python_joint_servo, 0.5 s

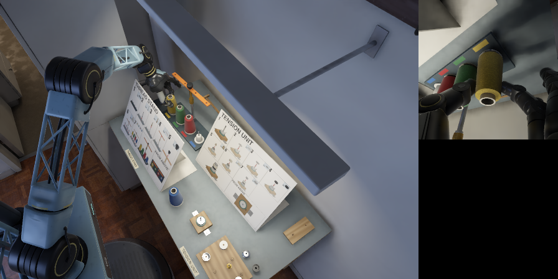R joints -48 49 5 78 -33 56 10, 644 564 931, 32 -22 -92, 48 88 -5, 35, tips 0 -30 175, 30 96 176, 0 29 178, -30 95 176. Torso joints 492. Base. Camera 419 -375 1982, 23 51 -83, 90 -44 -2
arm.servo_j([-0.845, 0.851, 0.093, 1.367, -0.579, 0.984, 0.168])
arm.gripper.move(0.035)
arm.move_thumb(0.000, -0.030, 0.175)
arm.move_index(0.030, 0.096, 0.176)
arm.move_middle(0.000, 0.029, 0.178)
arm.move_ring(-0.030, 0.095, 0.176)
torso.move(0.492)
base.move(0.000, 0.000, 0.000)

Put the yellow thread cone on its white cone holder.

arm.servo_j([-0.845, 0.858, 0.092, 1.368, -0.580, 0.976, 0.171])
arm.gripper.move(0.020)
arm.move_thumb(0.000, -0.014, 0.171)
arm.move_middle(0.000, 0.003, 0.169)
arm.move_ring(-0.030, 0.094, 0.176)
